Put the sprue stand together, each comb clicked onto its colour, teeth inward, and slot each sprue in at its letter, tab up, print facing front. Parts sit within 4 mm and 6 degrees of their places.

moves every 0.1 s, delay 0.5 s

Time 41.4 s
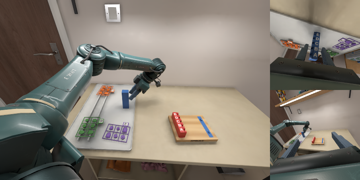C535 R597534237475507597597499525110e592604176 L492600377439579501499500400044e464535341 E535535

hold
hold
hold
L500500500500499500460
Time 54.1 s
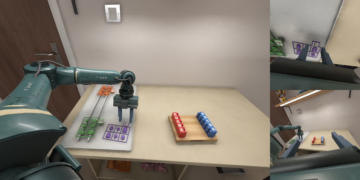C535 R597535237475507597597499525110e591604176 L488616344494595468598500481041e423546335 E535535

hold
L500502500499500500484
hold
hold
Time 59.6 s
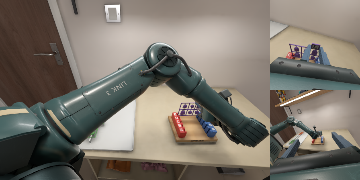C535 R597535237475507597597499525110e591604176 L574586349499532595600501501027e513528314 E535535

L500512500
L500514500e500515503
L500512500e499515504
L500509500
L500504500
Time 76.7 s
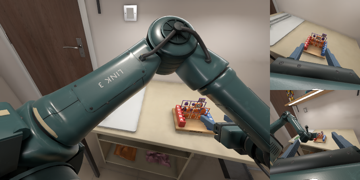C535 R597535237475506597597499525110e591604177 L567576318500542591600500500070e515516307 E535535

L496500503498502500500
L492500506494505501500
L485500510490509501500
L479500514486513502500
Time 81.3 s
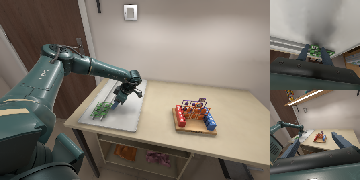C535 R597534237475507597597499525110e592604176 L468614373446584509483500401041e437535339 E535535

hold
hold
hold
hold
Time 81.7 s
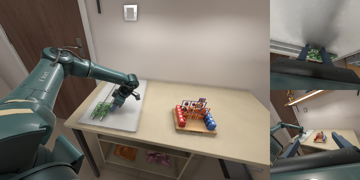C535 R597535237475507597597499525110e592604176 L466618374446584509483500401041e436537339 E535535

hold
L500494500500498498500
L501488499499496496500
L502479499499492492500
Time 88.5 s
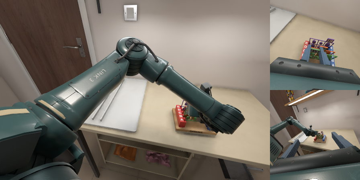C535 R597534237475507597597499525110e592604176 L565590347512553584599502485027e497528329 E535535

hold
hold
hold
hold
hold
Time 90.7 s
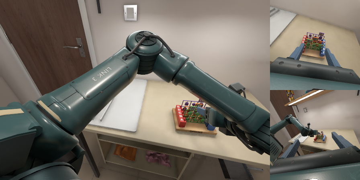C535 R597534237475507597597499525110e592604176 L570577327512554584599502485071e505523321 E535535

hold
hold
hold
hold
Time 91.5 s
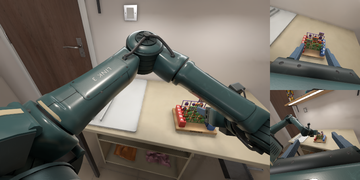C535 R597534237475507597597499525110e592604176 L570577327512554584599502485071e505523321 E535535

done
